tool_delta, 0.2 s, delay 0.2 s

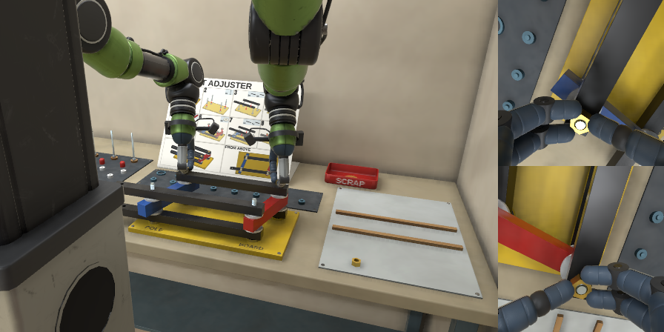R 79 401 877, 0 100 8, -7 -8 99, 7, tips 0 -14 129, 12 9 131, -12 11 130. L -150 402 946, 0 100 8, 4 8 -100, 7, tips 0 14 128, 12 -8 130, -12 -12 130. Base. Camera 496, 1 38 93, 100 -2 0

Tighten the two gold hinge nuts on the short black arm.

R499499500501494593493t500508495i500493496m500493496 L501501500500506592493t500492496i500507496m500506497 B500500500
